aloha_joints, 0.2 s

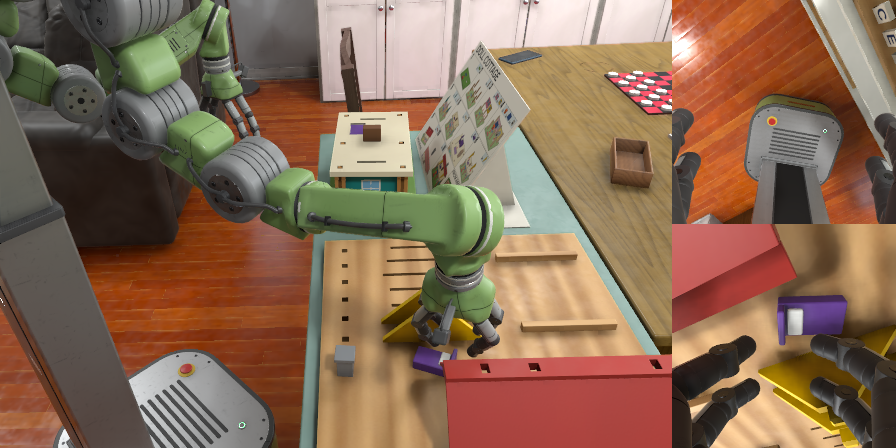R joints 74 0 56 46 150 128 -49, 265 -622 80, 24 9 -97, -37 93 0, 39, tips 18 -27 146, 18 27 147, -18 28 147, -18 -27 146. L joints -13 -37 76 74 120 148 -128, 400 123 128, 0 0 -100, 17 -98 0, 126, tips 18 74 147, 18 -74 147, -18 -74 147, -18 74 147. Torso joints 699. Base. Camera -244 -920 679, 56 60 -57, 71 -70 -4
[-0.223, -0.651, 1.335, 1.285, 2.091, 2.588, -2.227, 1.00, 0.018, 0.074, 0.147, 0.018, -0.074, 0.147, -0.018, -0.074, 0.147, -0.018, 0.074, 0.147, 1.299, -0.006, 0.970, 0.798, 2.611, 2.229, -0.853, 0.31, 0.018, -0.027, 0.146, 0.018, 0.027, 0.147, -0.018, 0.028, 0.147, -0.018, -0.027, 0.146, 0.699, 0.000, 0.000, 0.000]

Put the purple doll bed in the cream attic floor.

[-0.223, -0.651, 1.335, 1.285, 2.091, 2.588, -2.227, 1.00, 0.018, 0.074, 0.147, 0.018, -0.074, 0.147, -0.018, -0.074, 0.147, -0.018, 0.074, 0.147, 1.298, 0.006, 0.943, 0.795, 2.628, 2.201, -0.839, 0.23, 0.018, -0.022, 0.146, 0.018, 0.022, 0.147, -0.018, 0.023, 0.147, -0.018, -0.022, 0.146, 0.699, 0.000, 0.000, 0.000]
